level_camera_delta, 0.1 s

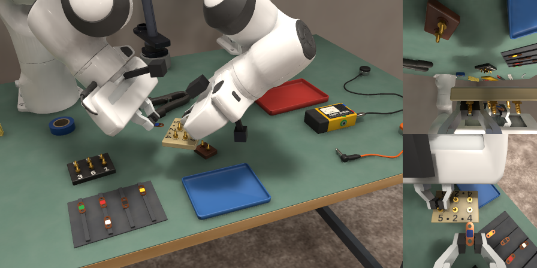R -109 392 638, 64 75 -16, -23 -1 -97, 11. L -36 412 678, -74 65 18, -24 0 -97, 5. Camera 529, -1 56 83, 100 2 0

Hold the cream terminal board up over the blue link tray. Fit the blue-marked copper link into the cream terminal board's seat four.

R508501498500500500496 L496500500500500500495
